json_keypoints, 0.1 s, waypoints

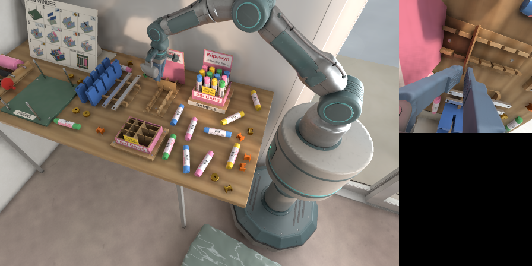R 756 -78 79, 17 0 -99, 0 100 0, 8. Base. Camera 293 681 827, 18 -56 -80, -94 -34 2
{"arm": {"points": [735.8, -77.3, 196.9, 756.3, -91.5, 78.7, 756.2, -63.5, 78.7]}, "base": [0.0, 0.0, 0.000]}

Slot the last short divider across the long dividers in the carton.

{"arm": {"points": [735.7, -77.7, 181.4, 756.3, -92.4, 63.2, 756.3, -63.4, 63.2]}}
